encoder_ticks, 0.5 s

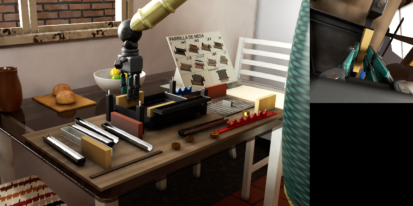R joints 118 20 27 79 -44 -51 -56, 885 -227 121, 1 -1 -100, 99 -11 1, 23. Torso joints 626. Base. Camera -75 756 515, 62 -73 -30, -76 -65 2
3394,2271,2351,2951,1549,1464,1408,23,626,0,0,2048

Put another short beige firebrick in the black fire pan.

3411,2279,2355,2960,1550,1452,1407,30,627,0,0,2048
